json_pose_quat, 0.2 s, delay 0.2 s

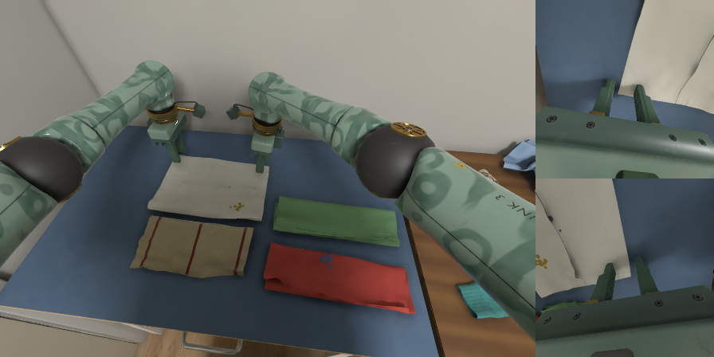R 611 19 798, -3 11 -99, 99 -14 -5, 31. L 648 250 796, -6 0 -100, -99 12 6, 31. Base. Head 0 52. Camera 172 0 1292, 62 0 -79, 0 -100 0
{"right": {"position": [0.611, 0.019, 0.798], "rotation": [0.053, -0.756, -0.652, -0.025], "gripper": 0.031}, "left": {"position": [0.648, 0.250, 0.796], "rotation": [0.020, 0.662, -0.749, -0.020], "gripper": 0.031}, "base": [0.000, 0.000, 0.000], "head": [0.002, 0.907]}

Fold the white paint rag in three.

{"right": {"position": [0.611, 0.019, 0.794]}, "left": {"position": [0.648, 0.250, 0.791]}, "head": [0.002, 0.908]}
